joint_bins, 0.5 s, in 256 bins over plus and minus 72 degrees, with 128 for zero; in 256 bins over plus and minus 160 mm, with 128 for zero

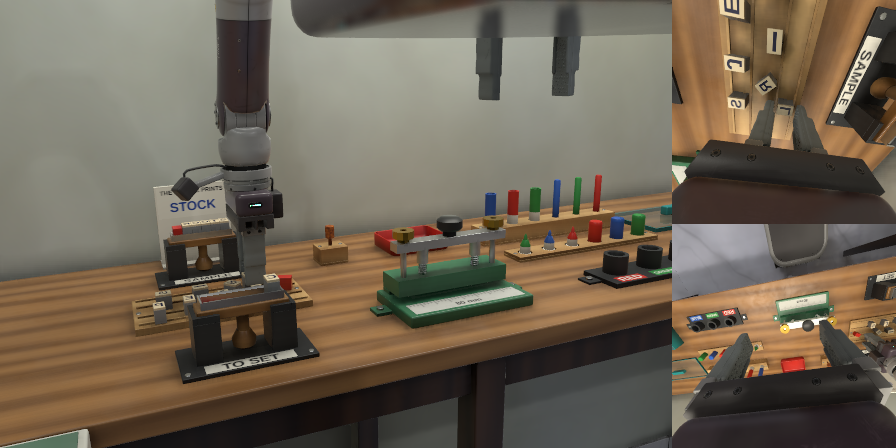R joints -12 18 23 128 0 12 12, 323 -135 282, 0 0 -100, 0 100 0, 94. L joints -4 85 10 55 -1 29 -87, 538 159 34, 1 1 -100, 100 -2 1, 29. Torso joints 892. Base. Camera -267 331 309, 91 -34 -25, -36 -93 -3

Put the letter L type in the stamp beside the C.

128 128 128 128 128 128 128 255 128 120 131 135 128 126 129 0 128 128 128 128
